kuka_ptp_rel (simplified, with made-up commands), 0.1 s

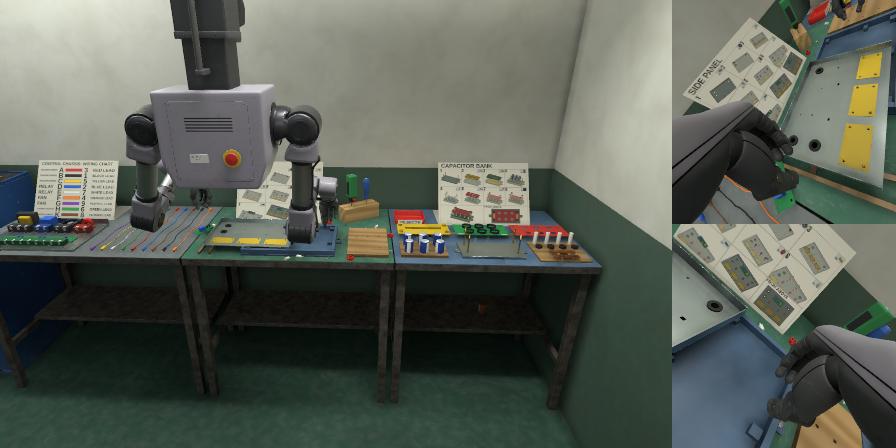R joints 4 -4 100 1 -66 -9, 507 -233 880, 2 0 -100, 99 13 2, 28, tips 15 25 124, 22 67 125, 5 68 125, -13 70 121, -32 67 110. L joints 10 18 108 39 -87 -33, 493 289 953, -1 3 -100, -74 68 2, 20, tips 15 -29 124, 22 -64 125, 5 -64 125, -12 -64 121, -32 -66 110. Torso joints 552. Base. Camera -1153 -393 1599, 91 6 -40, 6 -100 -1

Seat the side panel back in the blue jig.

R: PTP_REL {A1 0.94, A2 -0.17, A3 -0.56, A4 2.22, A5 -1.45, A6 -4.39}
R: GRIP(22.2)
R: SET_thumb({thumb_x 0.0, thumb_y 1.0, thumb_z 0.0})
R: SET_middle({middle_x 0.0, middle_y -1.7, middle_z 0.0})
R: SET_ring({ring_x 0.3, ring_y -2.6, ring_z 0.1})
L: PTP_REL {A1 1.42, A2 -0.14, A3 -2.53, A4 1.81, A5 -0.91, A6 -4.58}
L: GRIP(19.8)
